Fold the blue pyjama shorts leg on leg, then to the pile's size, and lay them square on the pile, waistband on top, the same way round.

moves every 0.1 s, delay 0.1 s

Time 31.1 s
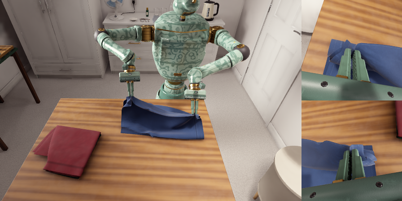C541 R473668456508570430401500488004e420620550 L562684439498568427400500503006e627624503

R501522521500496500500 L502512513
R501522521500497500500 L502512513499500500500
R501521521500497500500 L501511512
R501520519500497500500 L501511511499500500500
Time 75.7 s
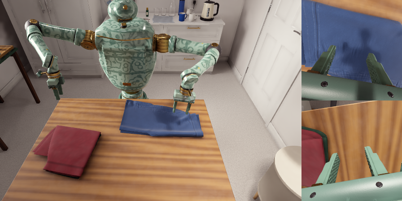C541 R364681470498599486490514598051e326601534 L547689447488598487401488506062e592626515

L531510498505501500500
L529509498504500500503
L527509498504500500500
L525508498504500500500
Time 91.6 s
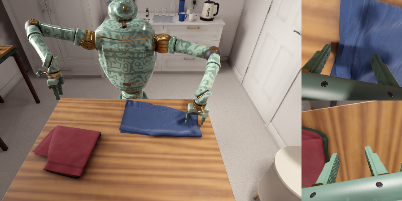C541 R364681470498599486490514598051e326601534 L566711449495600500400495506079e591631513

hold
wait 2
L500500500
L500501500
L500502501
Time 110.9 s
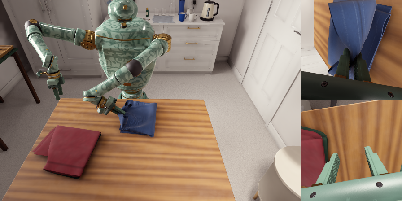C541 R364681470498599486490514598051e326600534 L461700455581558495442582503010e477633476

hold
hold
L500499501
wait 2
L500499501500500500515
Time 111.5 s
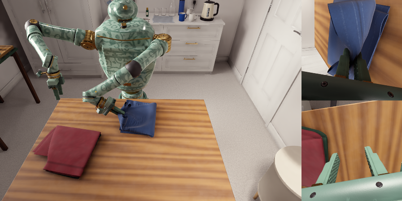C541 R364681470498599486490514598051e326601534 L461700454582557495443582503010e476635477

hold
hold
hold
L500500500500500500520
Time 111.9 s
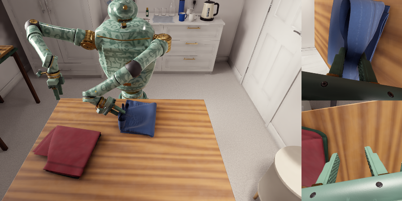C541 R364681470498599486490514598051e326601534 L460700455582557495443582503025e476635477

L499499500
L498497500e500502500
L493494501500500503500e501500499
L489493502500500506504
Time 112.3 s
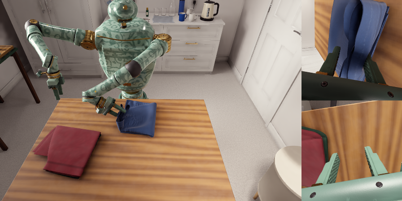C541 R364681470498599486490514598051e326601534 L460700454582558495443582503045e476635477

L485491502500500508500
L484491502501500509500
L484489501501500510500
L485488501501500511505
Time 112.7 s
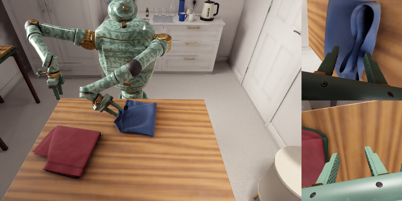C541 R364681470498599486490514598051e326601534 L453696455574567495433574504049e477632476

L486487502501500512500
L488486502501500512500
L491485501501499513500e517495489
L492485501501499513504
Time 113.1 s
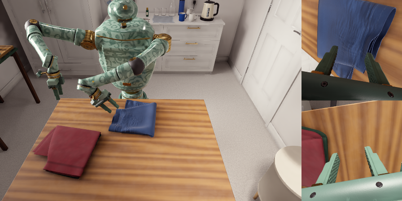C541 R364681470498599486490514598051e326601534 L448691455562578496422563505054e481629474

L494484501501500513500
L495484502501500512500
L496485502501500511500
L497487501501500509500
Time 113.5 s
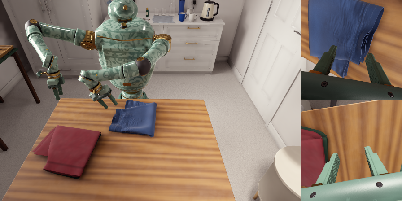C541 R364681470498599486490514598051e326601534 L445685456546589497412546505058e490626470

L499492501500499506500
L500497501
L500499501
hold
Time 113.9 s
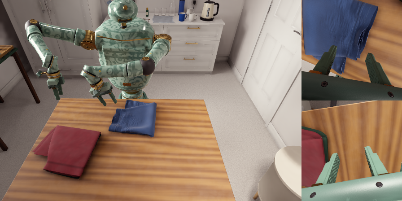C541 R364681470498599486490514598051e326601534 L444681456538593497407538505058e494625468

hold
B499503497
B497511492
B493521485
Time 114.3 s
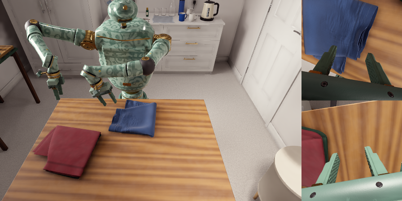C541 R364681471498599486490514599051e328601536 L444681456538592497408538505058e495625468

B490531478
B488539472
B486546467
B485551464
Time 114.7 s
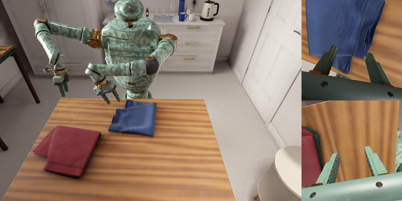C541 R372681481497599486497514599051e342601550 L450681461538592494408538512058e503625469

B484554462
B483556460
B483555460
B484554461
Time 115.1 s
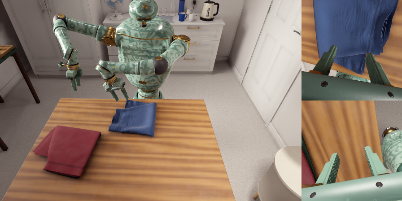C541 R385681495496599486507514599051e359601564 L461681467537593491410538521058e512625469

B485550465
B486545469
B488537473
B491529479
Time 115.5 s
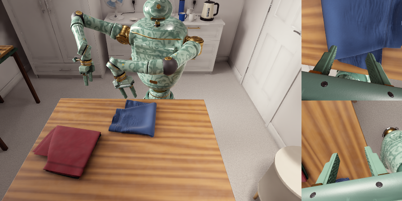C541 R401680509494599487519514597051e386601582 L474681472535593486413538532058e526625468

B494520486
B497510493
hold
hold
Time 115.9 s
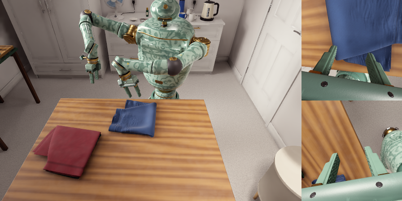C541 R406680512494599487523514596051e392601585 L477681473535593485414538535058e528625468

hold
hold
L501499500500501500500
L502500498502505500500
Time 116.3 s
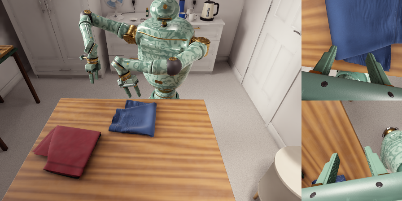C541 R406681512494599487523514596051e392601585 L477681473535593485414538535058e528625468

L504500495503509501500
L506500493504511501500
L507500493504512501500
L506501493504512501500
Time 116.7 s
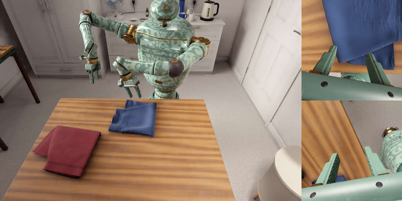C541 R406681512494599487523514596051e392601585 L479682471532594485420535548058e532628465

L506501493505512501500
L507500493505513501500e512504493
L507501493505513501500e512504493
L507500492505513501500
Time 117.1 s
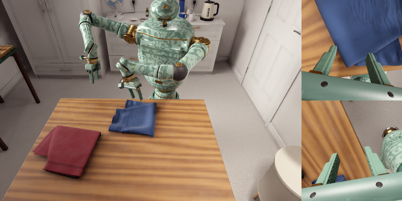C541 R406681512494599487523514596051e392601585 L481682468529595486429531563058e536630462

L507501492505513501500
L507501492505514501500
L506501492505514501500e511504495
L506501492506514501500e512504495
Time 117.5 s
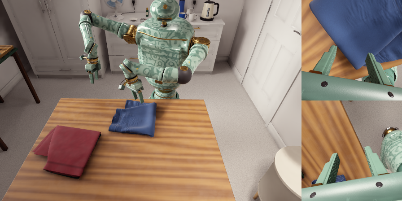C541 R406681512494599487523514596051e392601585 L484683465525596488443524578058e542634460

L507501492506514501500
L507501492505515502500
L507500492505515502500
L507501492505515501500e511504496
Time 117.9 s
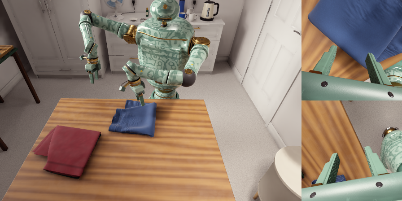C541 R406681512494599487523514596051e392601585 L487683461520598492464515592058e548638457

L507502492505515501500e510503497
L506501492505516501500e509508498
L507501492505516501500e509510499
L506502492505516501500e509507498
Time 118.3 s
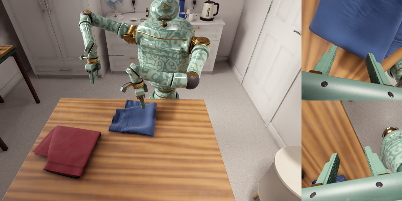C541 R406681512494599487523514596051e392601585 L490684457517598496487506599058e553641456

L506502492504516502500e509503498
L506502492503517502500
L506501492503517501500
L506502493503517501500
